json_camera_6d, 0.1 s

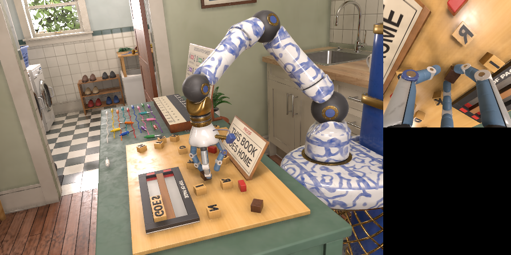R 52 125 921, 16 92 37, -91 28 -30, 33, tips 0 -23 147, 21 12 147, -22 12 147. Base. Camera 480, -11 -93 -35
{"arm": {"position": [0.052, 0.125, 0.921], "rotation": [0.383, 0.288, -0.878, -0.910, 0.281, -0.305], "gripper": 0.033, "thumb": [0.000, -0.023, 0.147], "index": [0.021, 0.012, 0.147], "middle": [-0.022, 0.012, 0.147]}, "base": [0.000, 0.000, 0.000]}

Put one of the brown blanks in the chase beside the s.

{"arm": {"position": [0.051, 0.125, 0.922], "rotation": [0.382, 0.287, -0.878, -0.910, 0.281, -0.304], "gripper": 0.017, "thumb": [0.000, -0.021, 0.145], "index": [0.015, 0.009, 0.144], "middle": [-0.016, 0.009, 0.144]}, "base": [0.000, 0.000, 0.000]}
